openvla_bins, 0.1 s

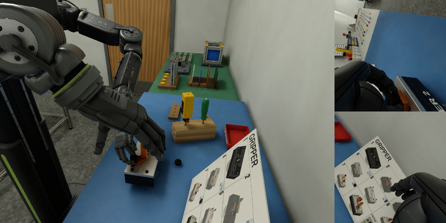R -65 62 326, -3 86 51, 99 -3 10, 81, tips 13 -10 103, 18 89 104, 3 90 105, -11 90 102, -24 88 86. L -116 151 641, 42 82 39, 22 -51 83, 19, tips 14 -25 104, 19 -55 105, 5 -59 105, -8 -34 52, -18 -33 47. Base. Camera 570, 3 -86 -51

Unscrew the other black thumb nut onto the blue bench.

128 128 128 128 128 128 255 128 128 128 128 128 128 128 128 128 128 128 128 128 128 128 128 128 127 129 91 105 13 128 128 128 128 128 128 128 128 128 128 128 127 129 127 127 128 128 128
